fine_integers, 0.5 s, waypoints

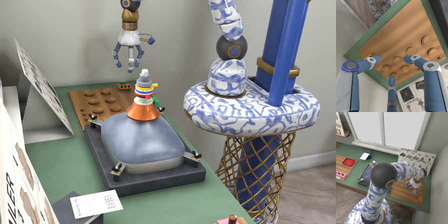R 371 -236 158, 0 1 -100, 94 35 0, 61, tips 0 -39 146, 33 19 146, -34 19 147. Base. Camera 819 1152 711, -37 -81 -46, -92 38 8
37086,-23638,15836,-17809,-25771,-100,6131,0,-3856,14630,3331,1943,14647,-3375,1923,14686,0,0,0

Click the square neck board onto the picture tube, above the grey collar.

34718,-35541,5794,-13089,-28526,0,6148,0,-3864,14628,3334,1956,14640,-3362,1923,14692,0,-1,0
